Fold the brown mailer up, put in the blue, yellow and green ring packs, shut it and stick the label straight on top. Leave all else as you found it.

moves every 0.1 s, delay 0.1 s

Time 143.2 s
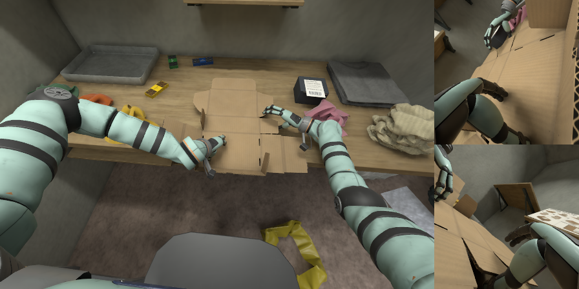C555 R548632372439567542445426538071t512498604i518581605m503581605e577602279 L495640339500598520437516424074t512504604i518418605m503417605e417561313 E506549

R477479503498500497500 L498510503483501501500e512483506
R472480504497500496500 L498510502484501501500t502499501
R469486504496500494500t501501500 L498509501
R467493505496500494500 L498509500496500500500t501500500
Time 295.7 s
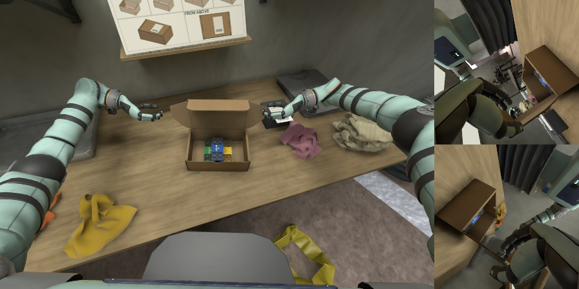C554 R541611369422537550446500416031t513517604i518561605m504561605e593561302 L445607365580537548448500586031t512483605i517439605m503440605e400586291 E501551

R488503497 L522506512
L523506500
L522505495
R499497497 L519505495
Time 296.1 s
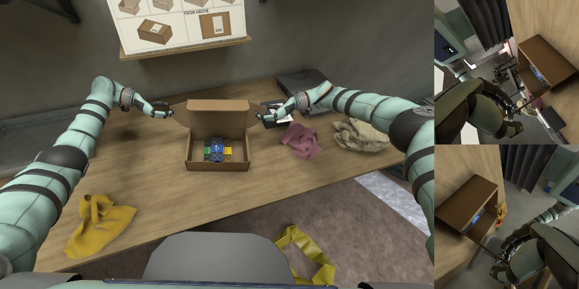C554 R536613368422537550446500416031t513517604i518561605m504561605e592562302 L454611370579538548448500586031t512483605i517439605m503440605e410586297 E501551

L512503497
L504500498500500500500
hold
hold
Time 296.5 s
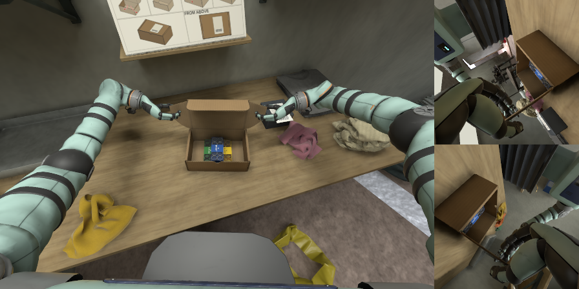C554 R536612368422537550446500416031t513517604i518561605m504561605e592562302 L458612369579538548448500585031t512483605i517439605m503440605e412589297 E501551

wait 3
R500498498
L501498498
R499498498
hold
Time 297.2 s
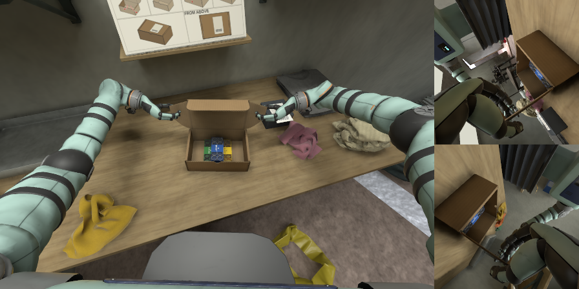C554 R536612368422537550446500416031t513517604i518561605m504561605e592562302 L458612369579538548448500585031t512483605i517439605m503440605e412589296 E501551

hold
R500498498t500504501i500494500m500496501 Lt500494500i500504500m500504500
hold
Rt500504500i500494500m500495500 Lt500494500m500505500
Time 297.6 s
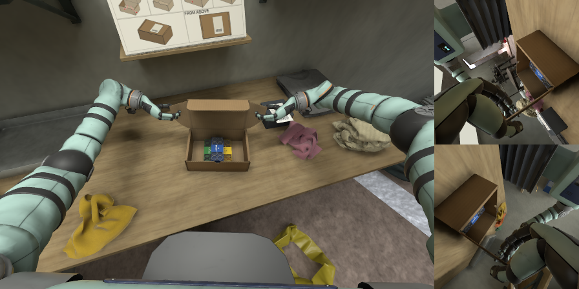C554 R536612368422537550446500416028t513518604i518559606m504560606e592562302 L458612369579538548448500585027t512481605i517440605m503441605e412589296 E501551

Rt500505500i500494500m500494500 Lt500495500i501504500m500505500
Rt500506500i500494500m500494500 Lt500496500i501504500m500505500
Ri500494500m500494500 Lt500496500i500504500m500505500
Rt500505500i500494500m500494500 Lt500495500i500504500m500505500
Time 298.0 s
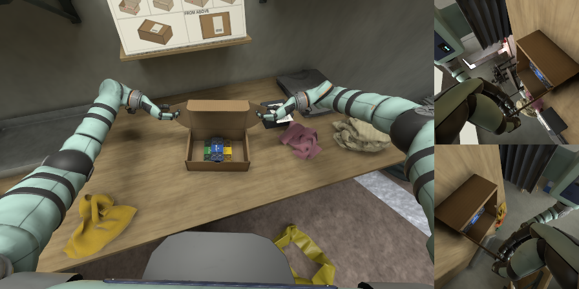C554 R536612368422537550446500416015t513524605i518551606m504553606e592562302 L458612369579538548448500585016t513475605i518445605m503447605e412589296 E501551

Rt500506500i500494500m500494500 Lt500495500i500504500m500505500
Rt500506500i500493500m500494500 Lt500495500i500504500m500505500
Rt500505498i500496498m500497498 Lt500500499i500504500m501500500
Rt501515494i499490495m500494496 Li500504500
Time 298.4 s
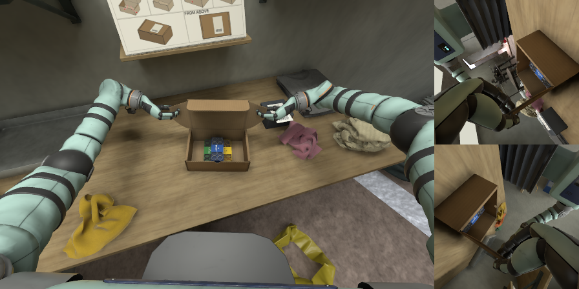C554 R536612368422537550446500416006t513528605i518546606m504548607e592562302 L458612369579538548448500585008t513471605i518450605m503451606e412589297 E501551

Rt503524488i498485491m500491494 Li500505500
R500498498500500500500t503524488i498483491m500490495 Lt500501500i500505500m500499500
Rt503522490m500490495 Li500505500
Lt500497499i500503499m500502499
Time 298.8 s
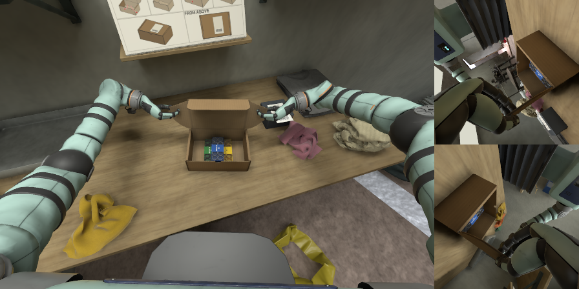C554 R536612368421537549447500415000t513533603i520544604m504547605e592562302 L458612369579538548448500585008t513473604i518455606m504450605e412589297 E501551

Lt502485496i499508496m500506498
R500498499 Lt503476490i498514492m500509496
L499498498t503475489i498516491m500508496
Li497517491m500509496
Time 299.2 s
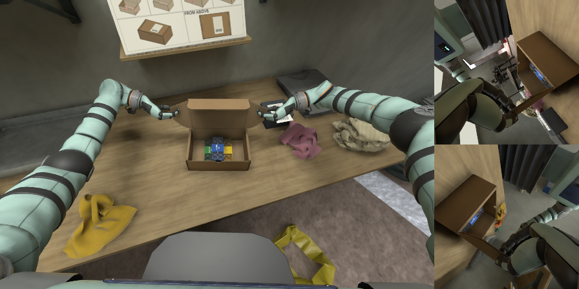C554 R536612368421537549447500415000t513533603i518544604m503547605e592562302 L458612369579538548448500586000t513468603i520457605m504453604e412589297 E501551

hold
hold
L499498498
Re497498502
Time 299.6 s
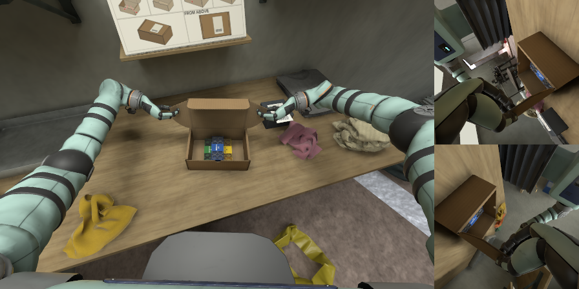C554 R536612368421537549447500415000t513533603i518544604m503547605e592562302 L458612369579538548448500586000t513467603i519457604m503454604e412589297 E501551

R500498497
hold
L499498498
R499499493500504500500 L501499493501495500500
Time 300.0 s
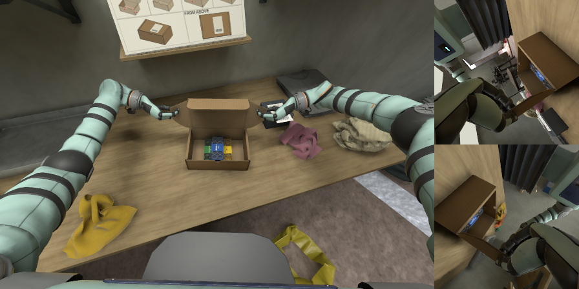C554 R536612367421537550447500415000t513533603i518544604m503546605e592561302 L458612369579538548448500586000t513467603i519457604m503454605e412589296 E501551

R495499484501512500500 L504499484501488501500
R492499478501517500500 L507499478501484501500
R491498478500518500500 L509499478501482500500
R490498483500518500500 L510499483501482499500
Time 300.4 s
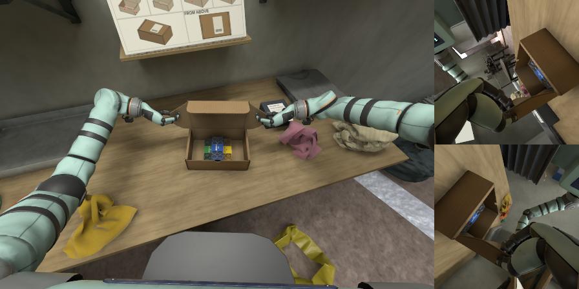C554 R534613362432537564432501427000t513533603i518543604m503545604e603558295 L460612363569538562434498575000t513468603i519458604m503455604e406599285 E501551

R488499488500518500500 L511499488501482499500
R488499490500518500500 L512500490500482500500
R488499491500517500500 L512500490500482500500
R487500491501517500500 L512500491501482499500
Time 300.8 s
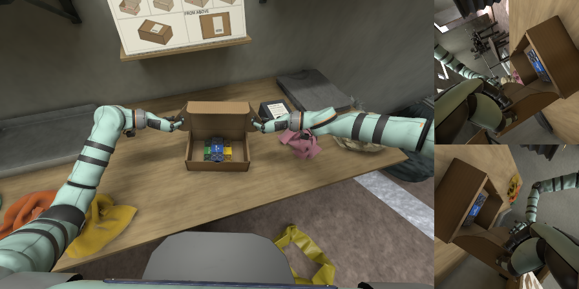C554 R530612358453537580414501449000t513533603i518543604m503544604e612558287 L464612358549538578416498554000t513467603i519458604m503456604e406609271 E501551

R486500492501518501500 L513500492501482499500
R485500493501518501500t501520490i498484492m501494497 L515500493501482499500
R484500494502517501500 L516500494502482499500
R485502493504516501500 L515502493504484499500e533518477
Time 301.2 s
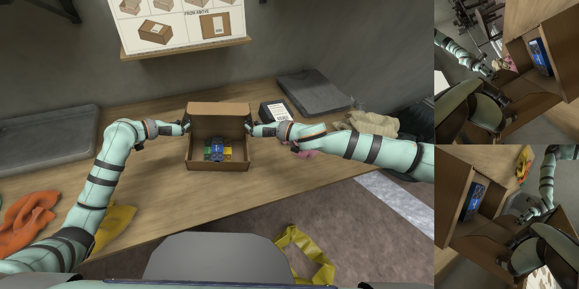C554 R525613355476537590404501473000t514534603i518544605m503544604e614570281 L468613356526537589404498528000t513467603i519457604m503456603e412617261 E501551

R488505491505514501500 L512505490505486499500e531516473
R492509487507512501500t501518491i498482490 L508509487507488499500e518511470
R495514483509509501500 L505513483509492499500e508507467
R497518481510506500500 L501517481511495499500e503505466
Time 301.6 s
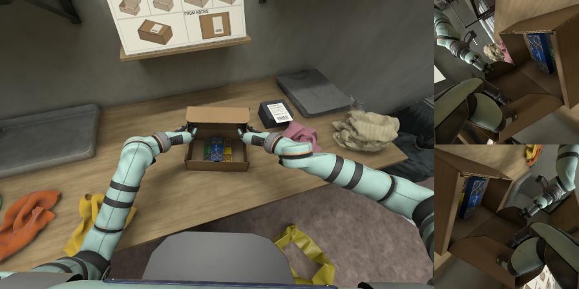C554 R522615351493529596400501493000t513535602i518544605m504544604e608590273 L472615352508528596400498509000t514466603i519457605m503457603e422623250 E501551

R499520482511503500500 L499520483511497500500e496502469
R501522484512502500500 L499521484511498500500t501480490i497518490
R502524485512501499500 L498522485512500500500
R501520488508500499500 L497518488509500501500
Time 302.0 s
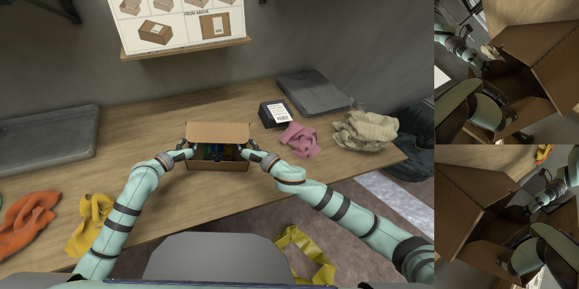C554 R523623344498512599400501498000t513534602i518544605m504544604e601608255 L471623345504511599400498504000t513466603i518457605m503457603e420624237 E501551

R499511494504500499500 L497509494
L499502498
L500500499500500500500
hold
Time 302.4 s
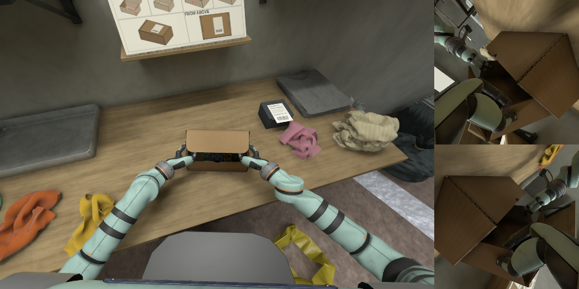C554 R523627342498506600400502498000t512534603i518543604m504543603e596614245 L471627343504505600400497504000t513467603i518457605m503457603e412621236 E501551

hold
Rt502519492i498484491m500496498
Rt501509497i499492497m500498499
Rt500500499i501500500m501500500
R499500499t500499500i501501500m500501500
Rt500499500i500502500m500502500
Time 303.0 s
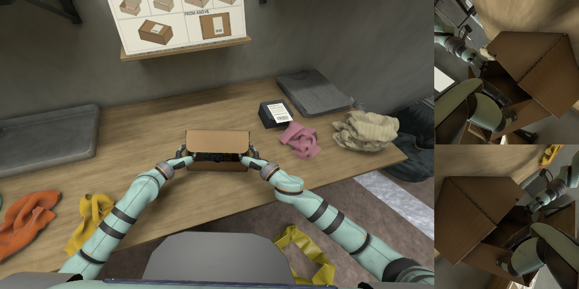C554 R523627342498506600400502498000t512532603i518544605m504544604e596614245 L471627343504505600400497504000t513467603i518457605m503457603e411621236 E501551

Rt500499500i500503500m500503500
Rt501498499i500504500m500504500 L500499499
Rt501490500i500512500m500511501
Rt501482500i500517500m500513501
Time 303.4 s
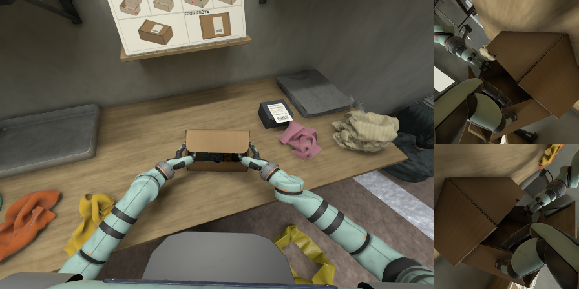C554 R523627342498507600400502498005t512529603i519546605m504547604e596614245 L471627343504505600400497504000t513467603i518457605m503457603e412621236 E501551

Rt501478501i499520501m499517502
Rt500479501i499520501m499517501
Rt500482501i499520500m499520501
Rt500489501m500517500
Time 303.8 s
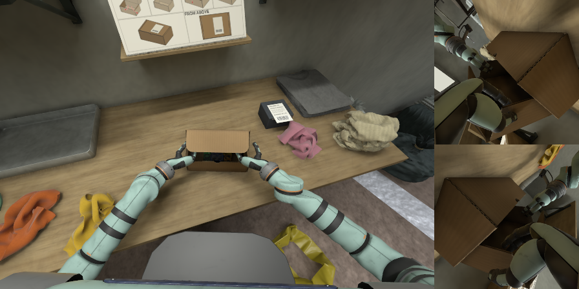C554 R523627342498507600400502498050t513506604i518570606m503567605e596614245 L471627343504505600400497504000t512467603i518457605m503457603e412621236 E501551

hold
Rt500499500
hold
hold
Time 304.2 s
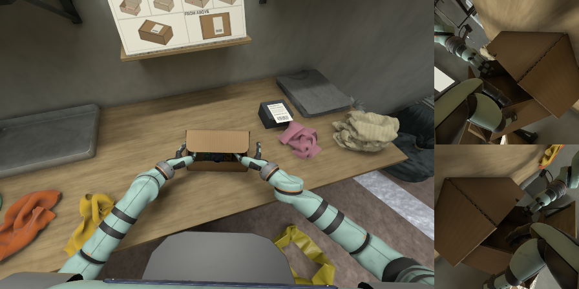C554 R523627342498507600400502498070t513498605i518581605m504580605e596614245 L471627343504505600400497504000t512467603i518457605m503457603e412621236 E501551

R500498492
R500497480500500499500
R502496474
R503496474499499501500
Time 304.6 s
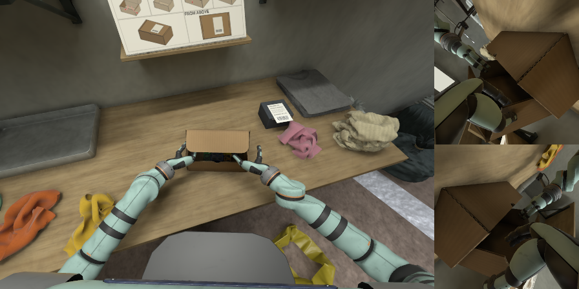C554 R523627336498507600400503498070t513498605i518581605m504581605e597614242 L471627343504505600400497504000t512467603i518457605m503457603e412621236 E501551

R506494480497500504500
R510491486494501508500
R513489491491501511500
R515487495490502513500
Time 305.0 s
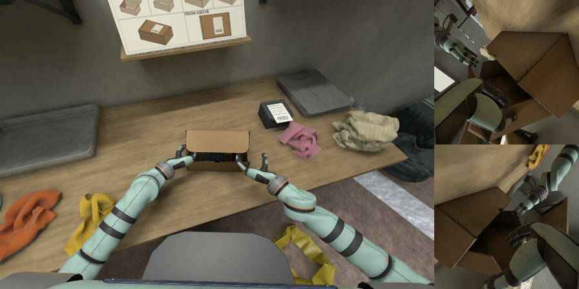C554 R527624329498514599400494498070t513498605i518581605m504581605e601612235 L471627343504505600400497504000t512467603i518457605m503457603e412621236 E501551

R516486497490503515500
R517485498489502515500
R515485498489503514500
R512485499488504513500m499500500
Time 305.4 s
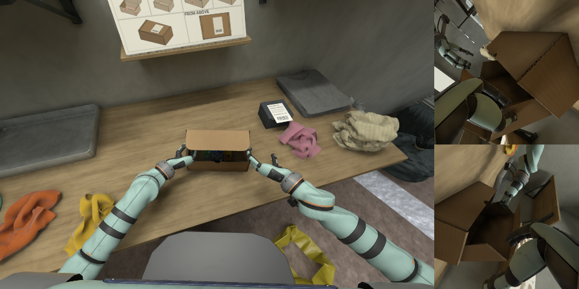C554 R534619327496530595404473504070t512498605i518581605m504581605e607607233 L471627343504505600400497504000t512467603i518457605m503457603e412621236 E501551

R507484502488505512500
R503483504487506510500
R499482505486507508500 Lt501480491i498518490m501504498
R496481506485508507500
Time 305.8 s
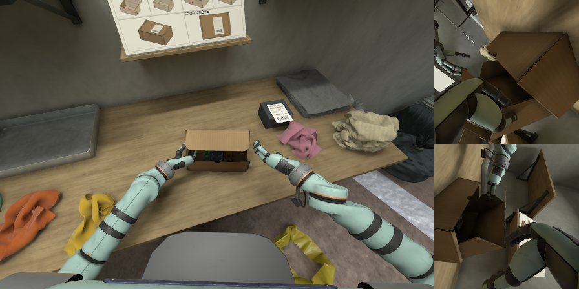C554 R536613328497548588411459519070t512498605i518581605m503581605e611603235 L471627343504505600400497504000t512467603i518457605m503457603e411621236 E501551

R495481507485508507500
R494481507485508506500
R494481507485508506500
R494480507485508507500
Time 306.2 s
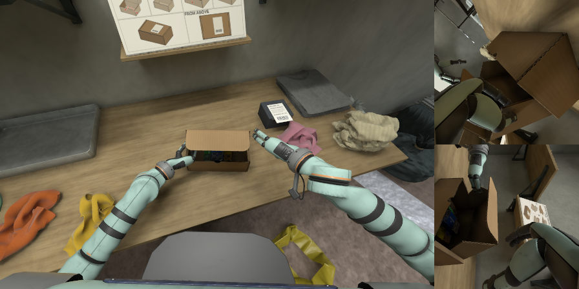C554 R534606331501567574419457540070t513498605i518581605m503581605e611602246 L471627343504505600400497504000t512467603i518457605m504456603e412621236 E501551

R494481507484508507500
R493483507485508506500
R488486507486509506500
R483489507486510505500
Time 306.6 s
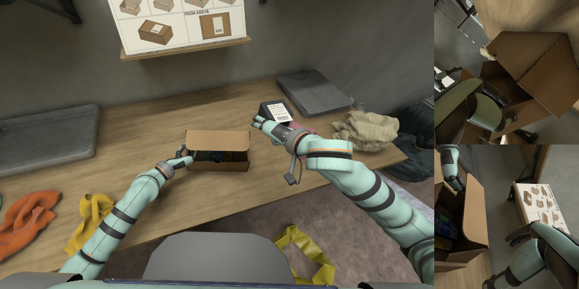C554 R531600334501583556429461559070t513498605i518581605m503581605e605602260 L471627343504505600400497504000t512467603i518457604m504456603e412621236 E501551

R477493506487512505500
R470497505488513505500
R467500505488514504500
R465501504488514504500
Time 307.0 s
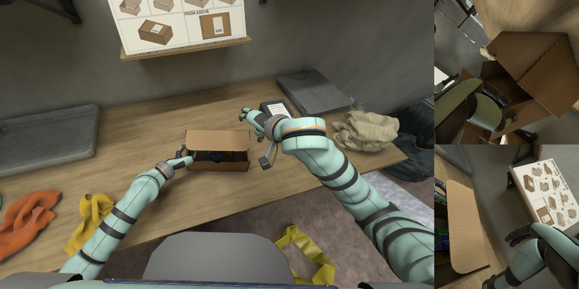C554 R520598336503592538445470578070t513498605i518581605m503581605e590606274 L471627343504505600400497504000t512467603i518457604m504456603e412621236 E501551

R464501504489514504500 Lt503479490
R465501504489514504500
R465502504489514504500e456493517
R465502504489514504500e466485521
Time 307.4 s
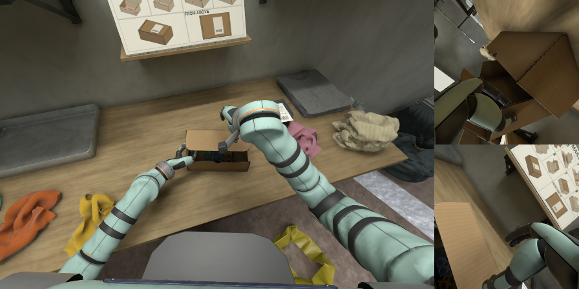C554 R504600338503598519465483592070t513498605i518581605m503581605e565608282 L471627343504505600400498504000t512467603i518457605m504456603e412621236 E501551

R466504504490512504500e473483519
R468506504491510503500e479482518
R472511503494508502500e490481517
R476517502497504502500e500482516
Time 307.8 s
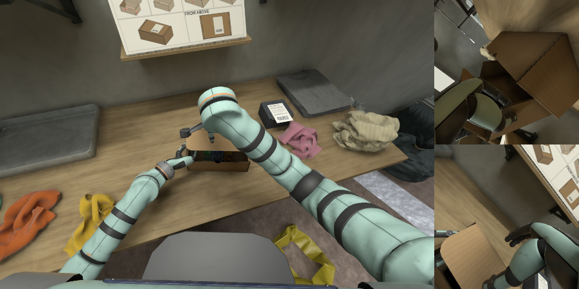C554 R489603339501600504482496598070t513498605i518581605m503581605e552601291 L471627342504505600400498504000t512467603i518457605m504456603e412621235 E501551

R483518502e506484514
R490516501e508487511
R496512500500500501500e507492507
R499510500e505498502
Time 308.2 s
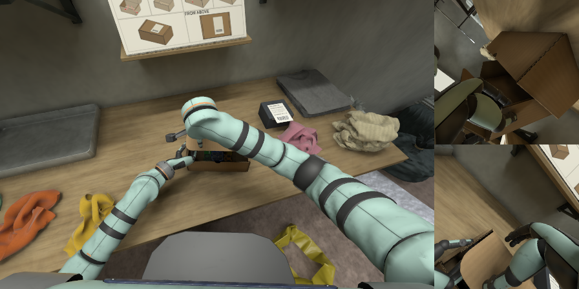C554 R482611340500600503484497599070t512498605i518581605m503581605e553594297 L471627342504505600400498504000t512467603i518457605m504456603e412621235 E501551

R500506499
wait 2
R501499499
Ri500499501
hold
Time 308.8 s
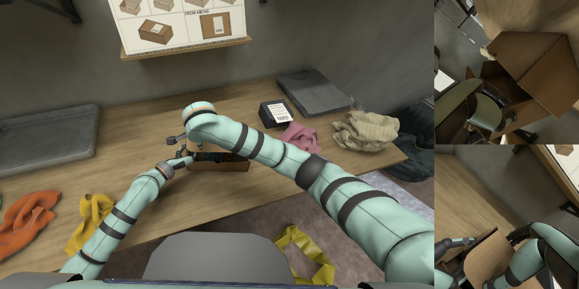C554 R481613340500600503484497599070t512498605i518581605m503581605e554593297 L471627342504505600400498504000t512467603i518457605m504456603e412621235 E501551

R502500500
hold
Li498519490m500503499
hold
Ri500498500
Lt502485494i499514493m500503499
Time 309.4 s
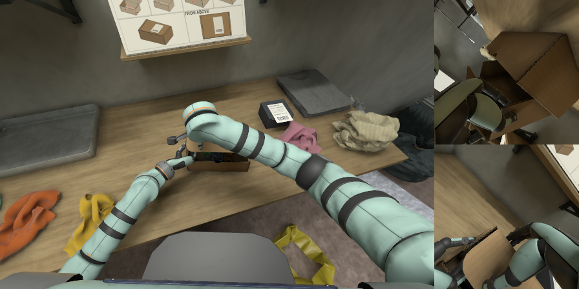C554 R482613340500600503484497599070t513498605i518581605m503581605e554593297 L471627342504505600400498504000t512467603i517457605m504456603e412621235 E501551

Lt501496498i500504498m500501499
Lt500501500i501499500m500499500
Rt500499500 Lt500501500i501499500
Lt500502500i500498500m500498500
Ri500498500 Lt500502500i500498500m500497500
Lt500507500i500491500m500493500
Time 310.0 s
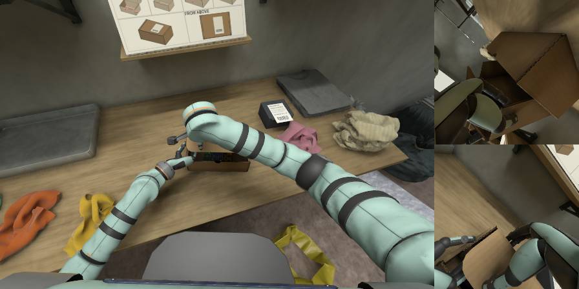C554 R482613340500600503484497599071t513497605i518581605m503581605e554593297 L471627342504505600400497504003t512469603i518454605m503454603e412621235 E501551

Rt500501500 L501498499t501513501i500485500m500487501
Lt501513501i500485500m500486501
Lm500490501
Lm500495501
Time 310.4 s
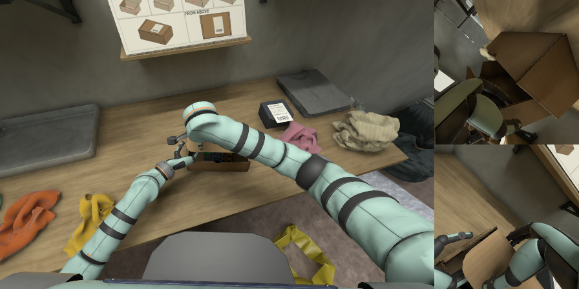C554 R482613340500600503484497599071t513497605i518581605m503581605e554593297 L471627342504505600400497504030t513482604i518439605m503440604e412621235 E501551

Lm500498501
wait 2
Rt500501500 L500498497
Ri500498501 L499497487500501501500
L497497477499502501500
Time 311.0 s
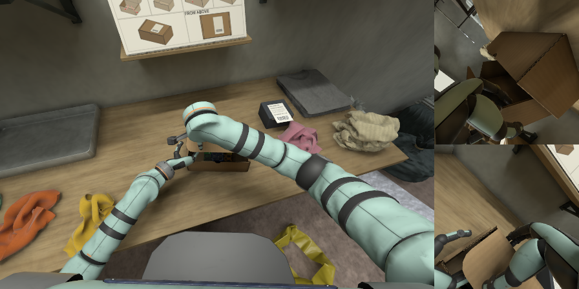C554 R482614340500600503484497599071t513497605i518581605m503581605e554593297 L471627342504505600400497504033t513484604i518438605m503438605e412621235 E501551

L496497475498502500500
L494497478497503499500e489494484
L489498485494503496500e483491491
L485498491491502492500e476488498
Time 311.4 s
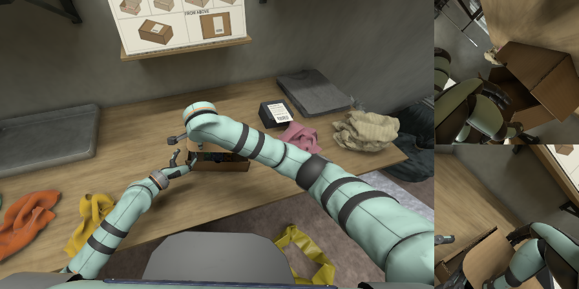C554 R482613340500600503484497599070t513498604i518581606m503581605e554593297 L469626332507508599400497507033t513484604i518438605m503438605e409619227 E501551

L482498495489502490500e472486504
L480499498487502489500
Ri500497500 L480498499487502488500
L480498499487502489500
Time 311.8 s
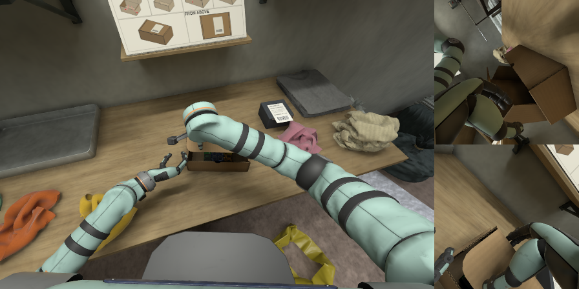C554 R482614341500600503484497599070t513498604i518581606m503581605e555593297 L461627330512524596401513509033t513484604i518438605m503438605e397614227 E501551

R501499499t500499500 L482497502486501492500
R501500499501500500500 L486496504485501495500
R501504501506500500500 L489494507484501497500
R501509503509500500500 L491494509482500499500
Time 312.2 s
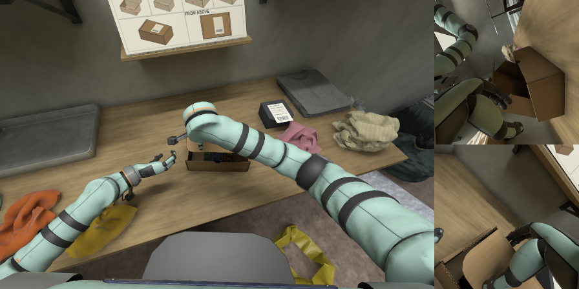C554 R482614341500600503484497599071t513497604i518580605m503581605e555594297 L453627331519542589404528507033t513484604i518438605m503438605e386605232 E501551

R501511504507500500500t500501500 L491493510482500501500
R502511505504500500500i500499500 L491493510482500501500
R502511505503500500500 L492494510482500500500
R502510505503500500500 L492494511482500500500
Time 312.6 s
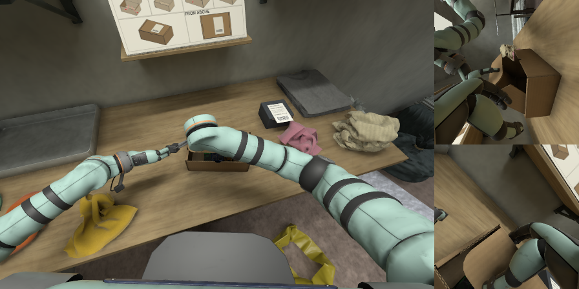C554 R482618343500599513484487598071t513497604i518580605m503581605e557594297 L448626335519564574404529499033t513484604i518438605m503438605e376593245 E501551

R501510506505500500500i499500500 L491493511482500501500
R501510506506500500500t500502500 L492493510484500501500
L496496505490500500500
Rt500502501 L500497501497500500500
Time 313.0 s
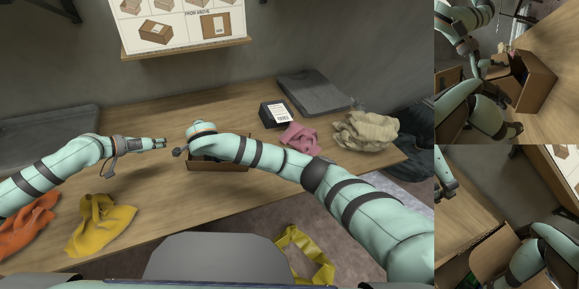C554 R482623346500598520484480597071t513497604i517581605m503581605e558595296 L444624339518582555404527491033t513484604i518438605m503438605e373585255 E501551

Rt500502501i501499501
L501498498
R501501499
R501506499
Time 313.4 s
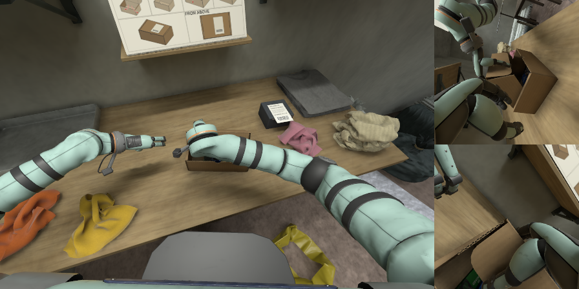C554 R482623346500598521484480597071t513497605i517581605m503581605e558595296 L444624339518583552404527491033t513484604i518438605m503438605e373584256 E501551

R501511498t500504501m500499500
R501513497499500500500t500507501i500495501m500497500
R501513495
R501512492503500500500i500493501e503504496
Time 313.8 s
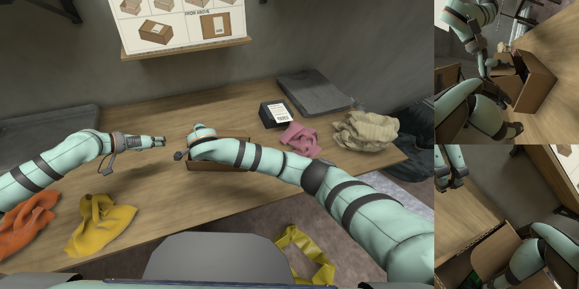C554 R482627346500598521484480597072t513498605i518583605m503581605e558596295 L444624339518583552404527491033t513484604i518438605m503438605e373584257 E501551

R501511490504500500500e503505496
R501508490496500500500t499503500
R501504490488500500500m501497500
R501501491483500501500
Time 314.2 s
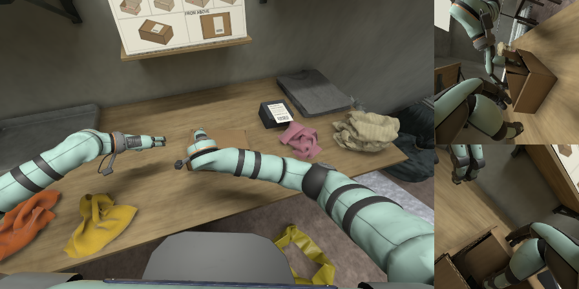C554 R482631342500598522485478596068t513501605i518582605m503581605e559598293 L444624339518583552404527491033t513484604i518438605m503438605e373584256 E501551

R501501493481500501500t500504500
R501501495481500500500t500506501
R500502497481500500500t500507501i500494501m500494501e492493506
R500505498481500500500
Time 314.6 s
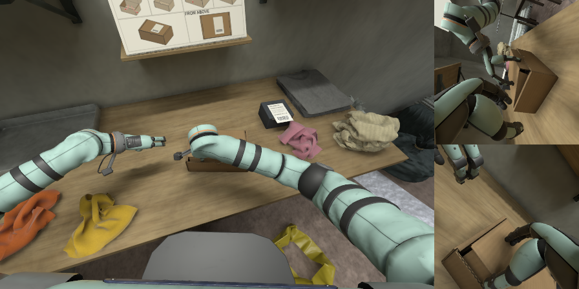C554 R482632339499600497485503599068t513501605i518580606m504583605e557598294 L444624339518583552404527491033t513484604i518438605m503438605e373584256 E501551

R501506499483500501500t500494499i500503499m500500501
R501504498490499501500m500501500
hold
hold
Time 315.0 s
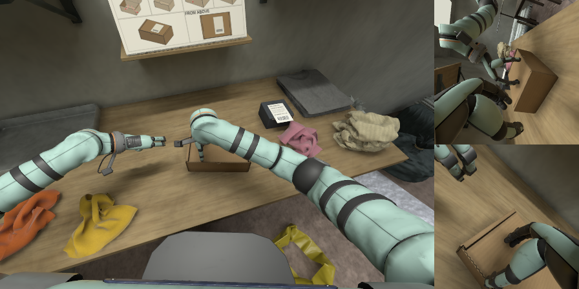C554 R482633338499597475484524596065t513502605i518579606m503580605e554595296 L444624339518583552404527491033t513484604i518438605m503438605e373584256 E501551

Rm500501501
Rm501501502
hold
R501500498t500502500i500496501m501496502 L504499501498500501500
R501491498t500508500i500490500m501490501 L515498509492500503500
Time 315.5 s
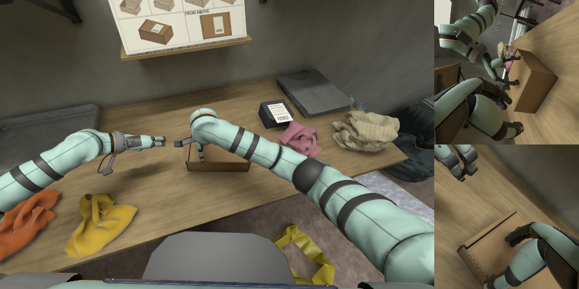C554 R482633338499597476484524596070t513498605i518581605m503581604e554595296 L444624339518583552404527491033t513484604i518438605m503438605e373584257 E501551

R502482499t500511500i500487500m500488500 L525496517485501506500
R505477501500500500500t500511500m500490500 L529495520482501507500
R511478502502500500500t500505500i500499500m500499500e511489508 L529495519482501507500
R524485504507500501500t500514498i500493499m500495499e526494504 L529495518482502507500
